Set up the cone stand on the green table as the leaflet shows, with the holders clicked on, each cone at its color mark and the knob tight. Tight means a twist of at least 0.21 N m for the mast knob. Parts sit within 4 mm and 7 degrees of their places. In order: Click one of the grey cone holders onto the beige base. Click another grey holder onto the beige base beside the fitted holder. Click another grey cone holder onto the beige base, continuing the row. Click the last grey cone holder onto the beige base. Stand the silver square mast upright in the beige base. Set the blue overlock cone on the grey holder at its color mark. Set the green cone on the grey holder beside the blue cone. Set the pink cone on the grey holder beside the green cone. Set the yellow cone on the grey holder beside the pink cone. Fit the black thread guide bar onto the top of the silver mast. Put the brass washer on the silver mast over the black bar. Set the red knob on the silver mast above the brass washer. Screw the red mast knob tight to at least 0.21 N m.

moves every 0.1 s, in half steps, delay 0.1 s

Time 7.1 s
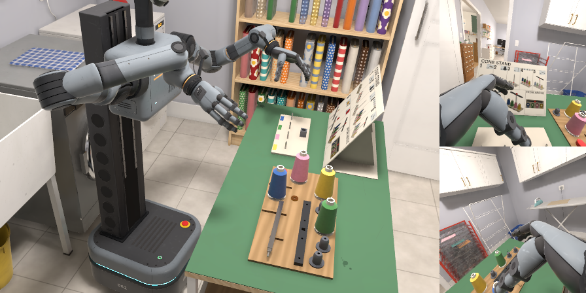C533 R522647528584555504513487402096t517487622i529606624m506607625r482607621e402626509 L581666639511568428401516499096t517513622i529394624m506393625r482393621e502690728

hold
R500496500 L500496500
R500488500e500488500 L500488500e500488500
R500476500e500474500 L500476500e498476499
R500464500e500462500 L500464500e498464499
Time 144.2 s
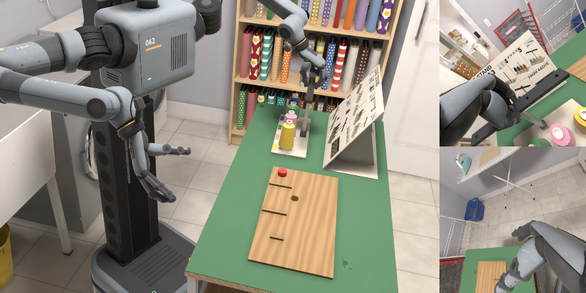C533 R485652458589544506473565429096t517487622i529606623m506607625r482607621e364606490 L598666626502600500403502526020t517471623i525435624m506435624r487458557e510581682

Lt500502500i500498500m500498500
Lt500502500i500498500m500498500
Lt500507500i501493500m500493500r500501503
Lr500501505
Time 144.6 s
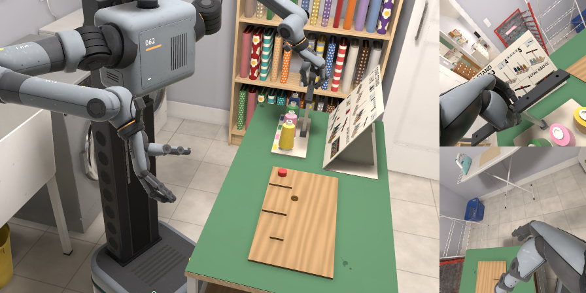C533 R485652458589544506473565429096t517487622i529606623m506607625r482607621e364606490 L597666626502600500403502526025t517474623i525432624m506433624r487458557e510580682

Lr500502506
L500486500m500498500r500501505
L500470500r500500504
L500464500r500500503
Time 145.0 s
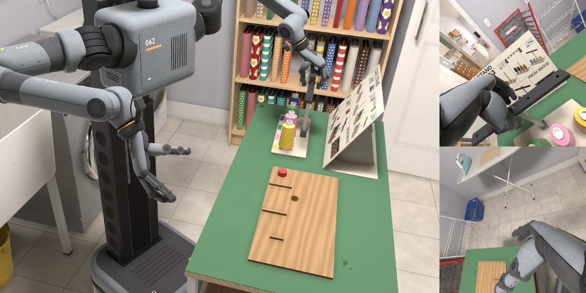C533 R485652458589544506473565429096t517487622i529606623m506607625r482607621e364606490 L598665626502600500403502526037t517480623i526426624m506426624r487460563e510580682

L500470500
L500480500
hold
hold
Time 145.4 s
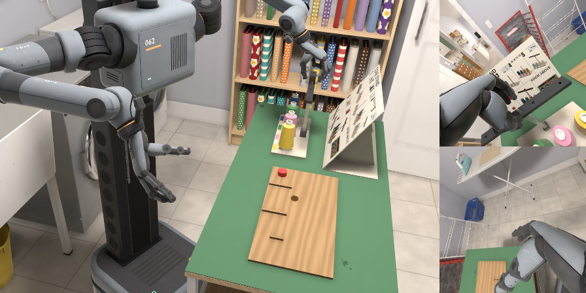C533 R484652458589544506473565429096t517487622i529606623m506607625r482607621e364606490 L597658626502600500403502525038t517480623i526426624m506426624r487460566e507580682

hold
Lt500501500i500499500
Lt500506501i501493502m500507497
Lt500517501i502483502m500521483
Lt500526500i502474500m500529463
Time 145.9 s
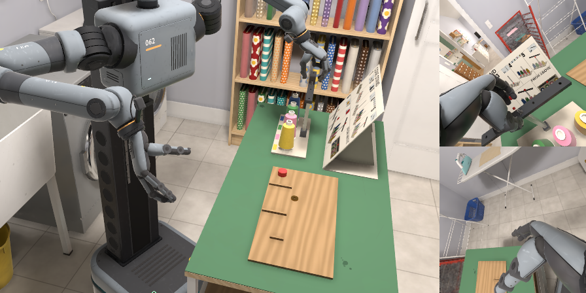C533 R485652458589544506473565429096t517487622i529606623m506607625r482607621e364606490 L598658626502600500403502526041t516484624i526421626m506431622r487460566e507580682

Lt500526498i502477498m500519462
Lm500507472
hold
Lm500501494
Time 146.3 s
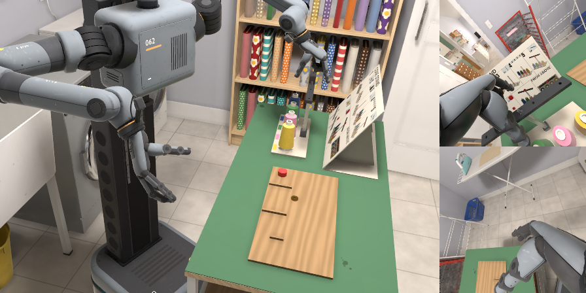C533 R485652458589544506473565429096t517487622i529606623m506607625r482607621e364606490 L598658626502600500403502526069t516511622i529397625m506455579r487460566e507580682

Lm500501497
hold
hold
L503480492t501491502i500502501
L506462479500496500500t500485502i499508501
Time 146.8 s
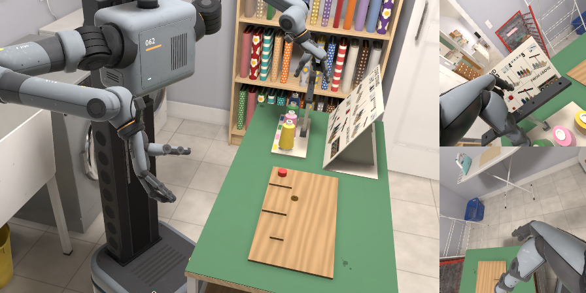C533 R485652458589544506473565429096t517487622i529606623m506607625r482607621e364606490 L598658626502600500403502526070t516512622i529397625m506456575r487460566e507580682

L517468450500490500500t500484497i499511500e541502494
L525486420502484501500t500488494i499510498e582502483
L526504403502480501500t500490487i499509493e603500470
L517518398500478500500t500489487i499511487e606502459
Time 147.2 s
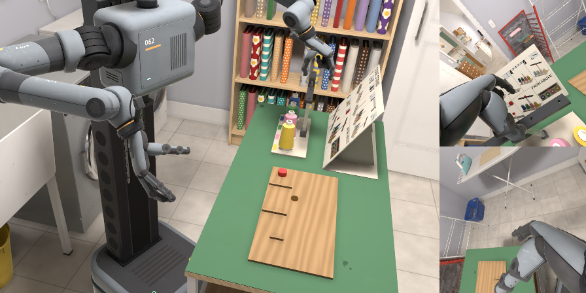C533 R484652458589544506473565429096t517487622i529606623m506607625r482607621e364606490 L601652616502600500402502519045t517494621i528409625m506456575r487460566e516580680

L499534402501478498500t500489490i499511486e602510456
L482544409501480498500t500493496i499510491
L472554416500482500500t500497499i500503497
L466558417498482499500t500498500i500503499
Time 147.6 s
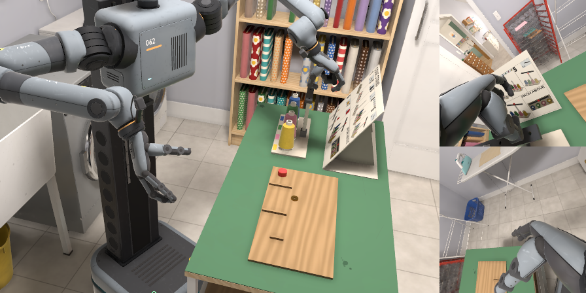C533 R485652458589544506473565429096t517487622i529606623m506607625r482607621e364606490 L601659594501600501400501503025t517481608i527424610m506456575r487460566e538582670

L465560419500482500500i500502499m500500499
L468560418500482500500t501495499i500506498m500500498r500500499
L468560418500482500500t500501500i500501500m500500499r500500501
L467560420500484500500t501497499i500505499m500500499r500500499
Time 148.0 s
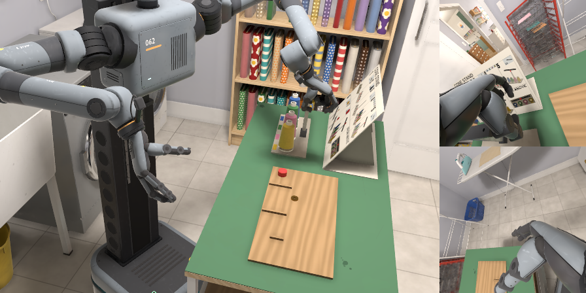C533 R485652458589544506473565429096t517487622i529606623m506607625r482607621e364606490 L594672576501600501401501490021t517479608i526428608m506456574r487460566e556587654

L467560420500484500500t500501500i500499501m500500501r500500501e553542394
L467560420500482500500t500498500i500503500m500500501r500500499
L467560420500482500500t499502501i500498501r500500501
L465560419500484500500t500501500
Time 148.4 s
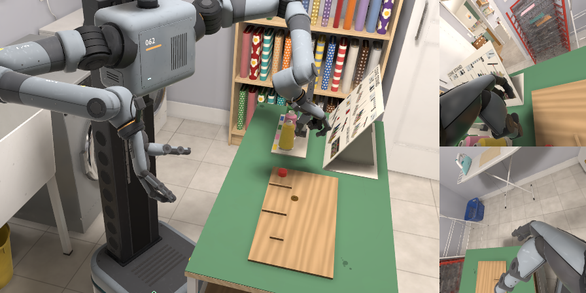C533 R485652458589544506473565429096t517487622i529606623m506607625r482607621e364606490 L587685558500600501403500477019t518478607i526430609m506456575r487460566e568597631

L465560419500484500500
L467558420498484499500
L468556424498484499500
L472552429500486500500
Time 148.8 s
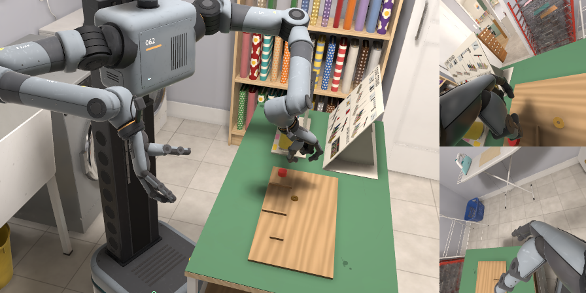C533 R485652458589545506473565429096t517487622i529606623m506607625r482607621e364606490 L580699541500600501407500464020t518479607i526428609m506456575r487460567e570610608

L477540446500490500500
L483526466498492499500
L492512484
L499504494
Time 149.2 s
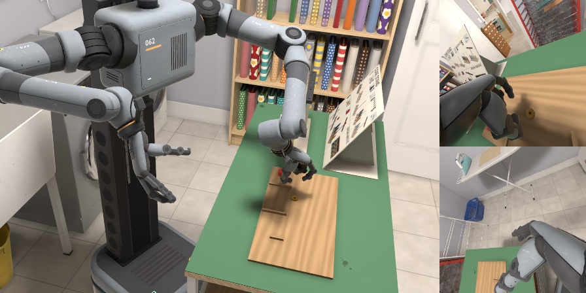C533 R485652458589544506473565429096t517487622i529606623m506607625r482607621e364606490 L574708529500600501410501456020t518479607i526428609m506456575r487460567e566619594

hold
L500500500
hold
hold
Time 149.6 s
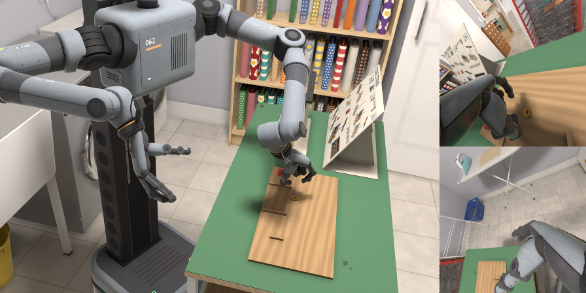C533 R485652458589544506473565429096t517487622i529606623m506607625r482607621e364606490 L574708528500600501410501456020t518479607i526428609m506456575r487460567e565619593

hold
L502518501
L503540500502500501500
L504552498
L502552497
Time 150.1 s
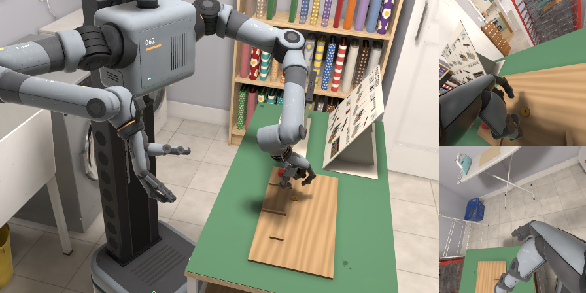C533 R485652458589544506473565429096t517487622i529606623m506607625r482607621e364606490 L575712528500600501410501456020t518479607i526428609m506456575r487460567e564621592

L501544498
L502532501
L502516501
hold
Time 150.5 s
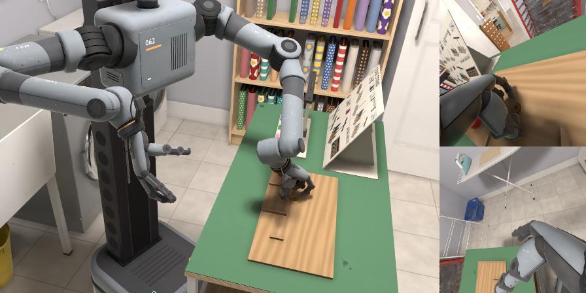C533 R485652458589544506473565429096t517487622i529606623m506607625r482607621e364606490 L575722527500600502410501456020t518479607i526428609m506456575r487460567e562627589

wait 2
L500500500
L501504498
L501508498
L498508499
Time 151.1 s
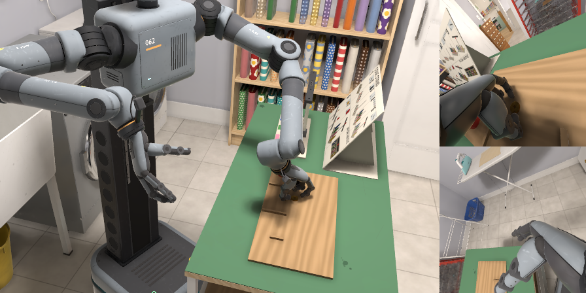C533 R485652458589544506473565429096t517487622i529606623m506607625r482607621e364606490 L576723527500600502410501456020t518479607i526428609m506456575r487460567e562627589

L498508499
L500500500
hold
L500500500
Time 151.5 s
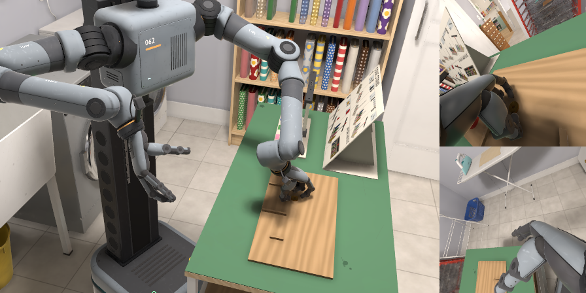C533 R484652458589544506473565429096t517487622i529606623m506607625r482607621e364606490 L576723527500600501410501456020t518479607i526428609m506456575r487460567e562628589

hold
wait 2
Lt500495500i500505500
Lt500489500i499511500
Lt500489500i499512500
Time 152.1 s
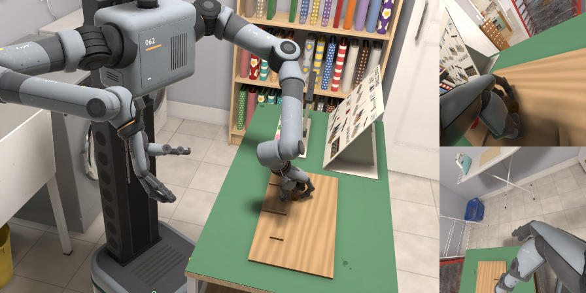C533 R485652458589544506473565429096t517487622i529606623m506607625r482607621e364606490 L576723527500600501410501456019t518478607i526429609m506456575r487460567e562627589

Lt500492500i500507500
Lt500506500i500500499
Lt500504499i500503498m500500499r500500498
Lt501502499i500503498m500500497r500500497
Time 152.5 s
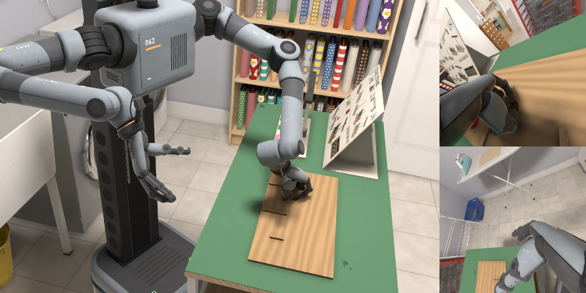C533 R484652458589544506473565429096t517487622i529606623m506607625r482607621e364606490 L575723527500600501410501456008t517471608i525437610m506456575r487460567e562627589

L500502500t500498499i499504499r500500497
Lm500500497r500500497
Lt500497499i500504499m500500497r500500497
Lm500500497r500500497
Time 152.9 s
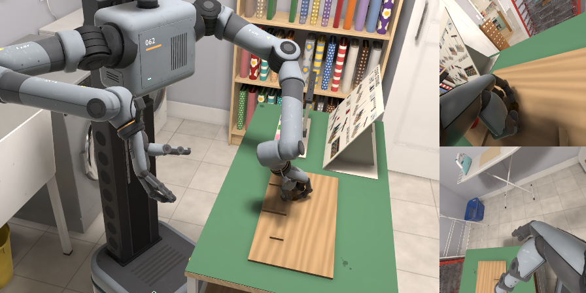C533 R485652458589544506473565429096t517487622i529606623m506607625r482607621e364606490 L575723527500600501410501456009t517473607i525439608m506456572r487460563e562627589

L500504500m500500497r500500497
Lm500500497
hold
L502502501t500499499m500500497r500499499
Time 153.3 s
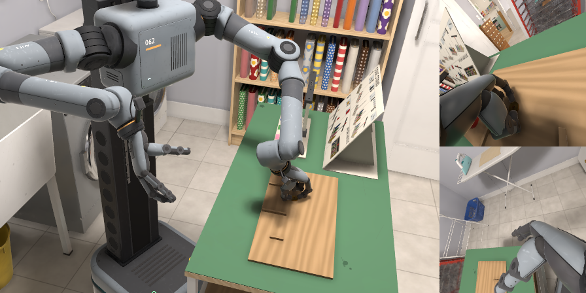C533 R484652458589544506473565429096t517487622i529606623m506607625r482607621e364606490 L575723527500600501410501456008t517472607i525439609m506456567r487460560e562627589

hold
hold
L500494500r500499499
L500486500
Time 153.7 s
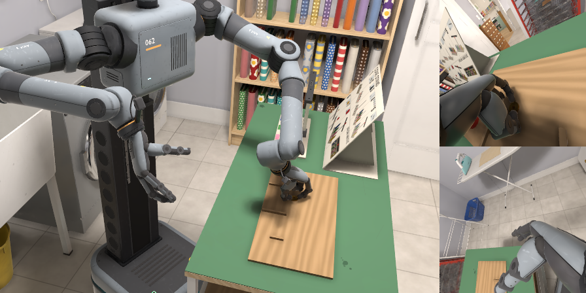C533 R485652458589544506473565429096t517487622i529606623m506607625r482607621e364606490 L575723527500600501410501456008t517472607i525439609m506456565r487459559e562627589

L500480500
L500474503
L501456506
L500438513500498500500
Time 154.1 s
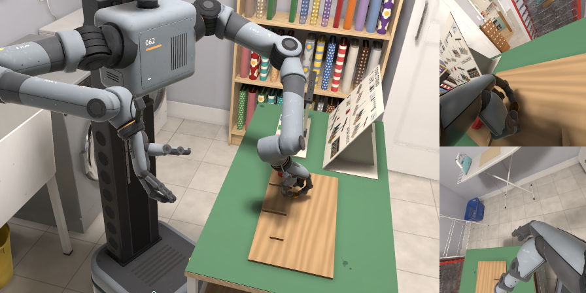C533 R485652458589544506473565429096t517487622i529606623m506607625r482607621e364606490 L575718528500600501410501456008t517472607i525440609m506456565r487458558e563625590

L499426537501492498500
L499420563501488498500
L499418576500486500500
L499418578502484501500
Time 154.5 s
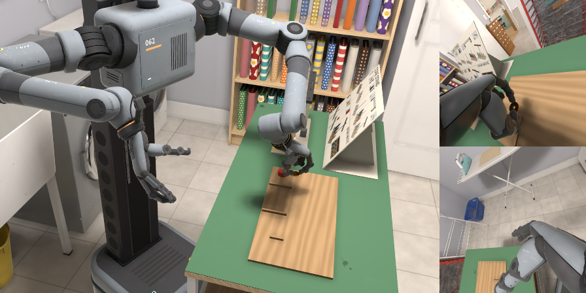C533 R485652458589544506473565429096t517487622i529606623m506607625r482607621e364606490 L575702537501600501413501451008t517472607i525440609m506456565r487458558e568616599

L498420580502484501500
L499420578502484501500
L499420578503484500500
L498420580503484500500
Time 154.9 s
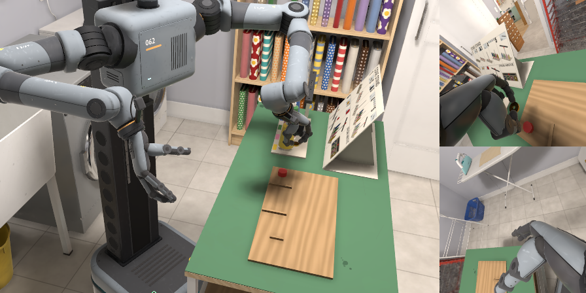C533 R485652458589544506473565429096t517487622i529606623m506607625r482607621e364606490 L575684554500600501419501441008t517472607i525440609m506456565r487458558e570604616

L499424581502484501500
L504426582500484500500
L509432589503482500500
L515442594502480501500
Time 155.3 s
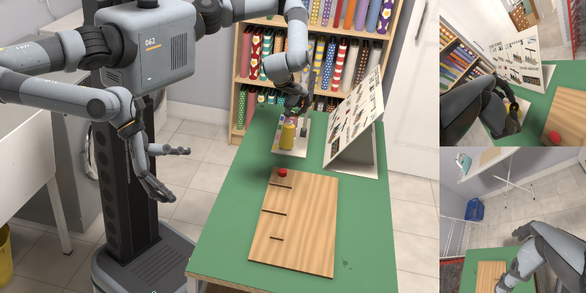C533 R485652458589544506473565429096t517487622i529606623m506607625r482607621e364606490 L575668572501600500427501432008t517472607i525440609m506456565r487458558e566593634

L525456597502480501500
L533466600502478501500
L540480601500478500500
L546492600501478498500
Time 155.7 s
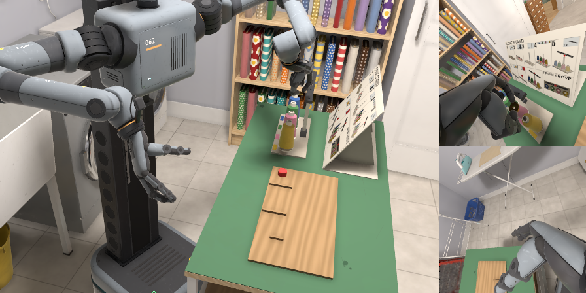C533 R485652458589544506473565429096t517487622i529606623m506607625r482607621e364606490 L581659593500600500439501421008t517472607i525440609m506456565r487458558e556586654

L549496600503478500500
L550498598502478501500
L548500594500480500500
L543502588501482498500
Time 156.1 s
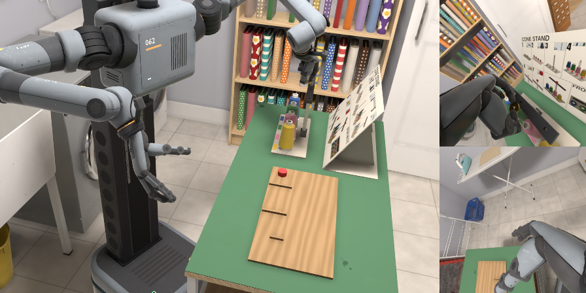C533 R485652458589544506473565429096t517487622i529606623m506607625r482607621e364606490 L591658615500600501452501412008t517472607i525440609m506456565r487458558e543582666

L530510562501486498500
L515518532500492500500
L507514511
L503506502
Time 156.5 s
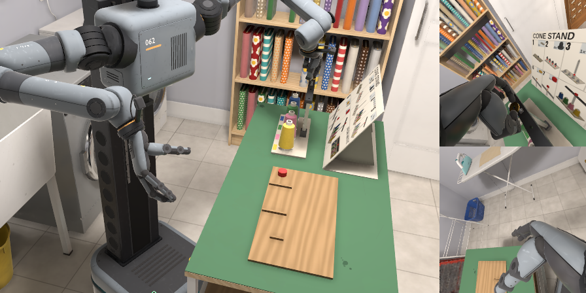C533 R485652458589544506473565429096t517487622i529606623m506607625r482607621e364606490 L597661626500600501460501408008t517472607i525440609m506456565r487458558e538581669

hold
hold
Li500505498
hold
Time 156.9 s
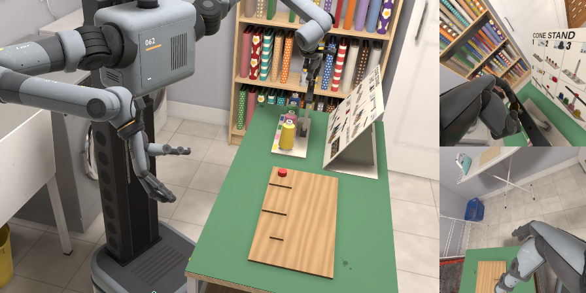C533 R485652458589544506473565429096t517487622i529606623m506607625r482607621e364606490 L597661627500600501460501408008t517472607i525440609m506456565r487458558e538581669

hold
L500502500
L498506499498500499500
L497510500
L499510502
L500510500
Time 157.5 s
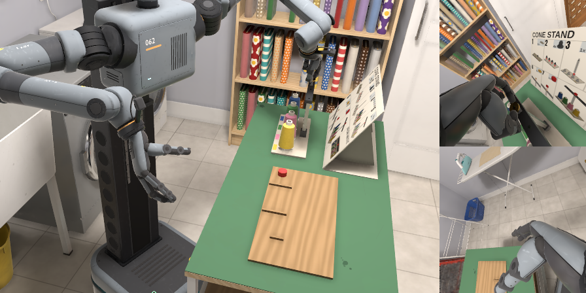C533 R485652458589544506473565429096t517487622i529606623m506607625r482607621e364606490 L597662626501600501460501408008t517473607i525440609m506456565r487458558e538581669

L500510500
L500512500
L500512500
L500510500
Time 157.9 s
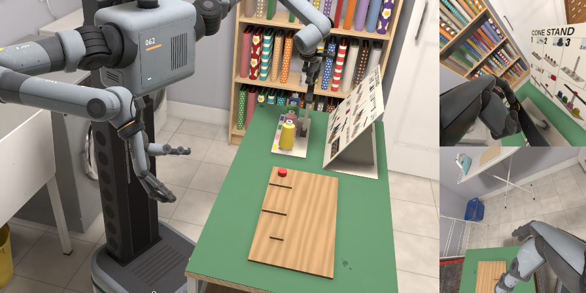C533 R485652458589544506473565429096t517487622i529606623m506607625r482607621e364606490 L597665626501600501460501409008t517473607i525440609m506456565r487458558e539581669

L499510502
L500510500
L500510500
L500500500
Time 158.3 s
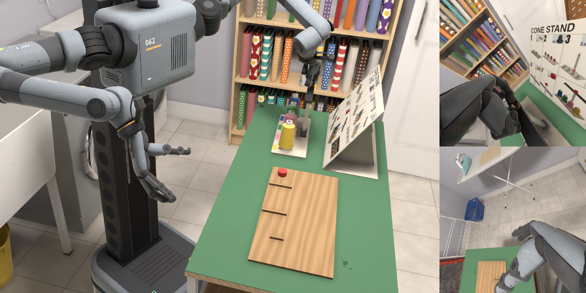C533 R485652458589544506473565429096t517487622i529606623m506607625r482607621e364606490 L597667626501600501460501408008t517473607i525440609m506456565r487458558e540582668

hold
hold
hold
hold
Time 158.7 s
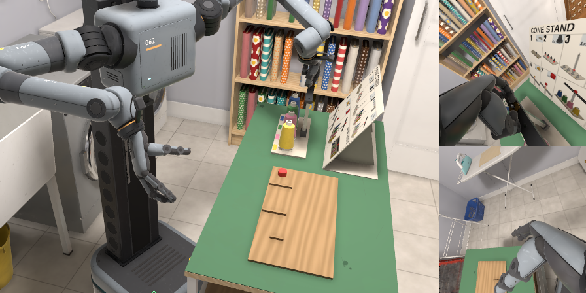C533 R485652458589544506473565429096t517487622i529606623m506607625r482607621e364606490 L597667626501600501460501408008t517473607i525440609m506456565r487458558e540582668

hold
L500498500t501499500
Li500502499
Lt500500499i500499500
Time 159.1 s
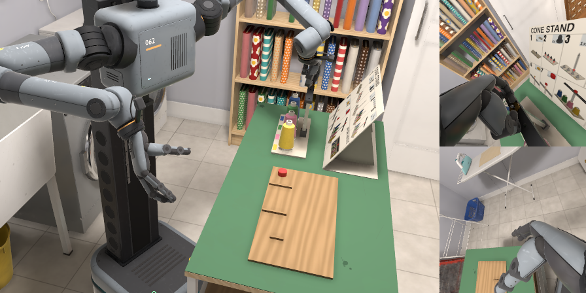C533 R485652458589544506473565429096t517487622i529606623m506607625r482607621e364606490 L597667626501600501460501409008t517473608i525440609m506456565r487458558e540582668

Lt499501499
Lt499502500i500498500
Lt500505500i501493500m500500502r500501502
Lt500507501i501490500m500500506r500501505
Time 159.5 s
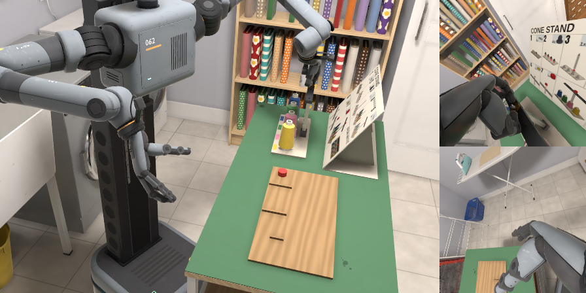C533 R485652458589544506473565429096t517487622i529606623m506607625r482607621e364606490 L597667626501600501460501409010t517474607i525439609m506456565r487458558e540582669

Lt501504500m500501507r500501505
L500498500t500501500m500500506r500501505
L500486500t500499500i500499500m500500504r500501504
L500470500r500500503
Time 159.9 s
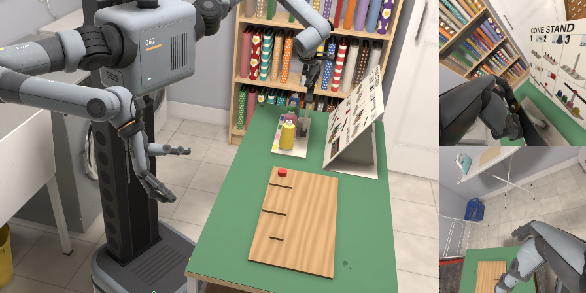C533 R485652458589544506473565429096t517487622i529606623m506607625r482607621e364606490 L597667626501600501460501409020t517479608i526429609m506457572r487460564e540582669

L500464500m500500502
L500468500
L499482502
L500494500
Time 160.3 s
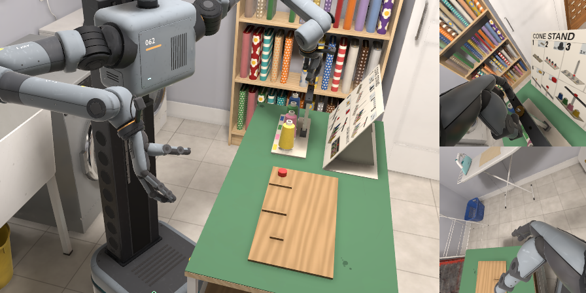C533 R485652458589544506473565429096t517487622i529606623m506607625r482607621e364606490 L597660626501600500460501409019t517478608i526429609m506457575r487460567e538581670

hold
hold
hold
Lt500501502i500498504m500500502
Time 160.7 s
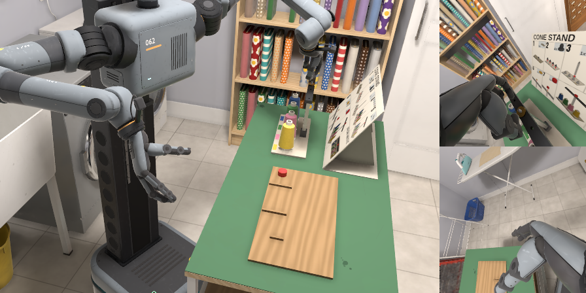C533 R485652458589544506473565429096t517487622i529606623m506607625r482607621e364606490 L597659626501600501460501408019t517478608i526429609m506456575r487460567e537580670

Lt500508510i501488512m500497517
Lt500521515i502475515m500477540
Lt500529511i502473509m500455543
Lt500525504i502480502m500446530
Lm500462511
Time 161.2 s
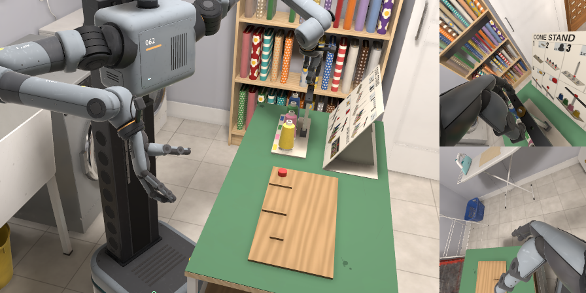C533 R485652458589544506473565429096t517487622i529606623m506607625r482607621e364606490 L597659626501600501460501408062t517498623i528404625m506436615r487460567e537580670

Lt500506499i500496499m500477501
hold
L500498500t500499500i500502500m500500499
L495482496t500494502i499506501m500509500
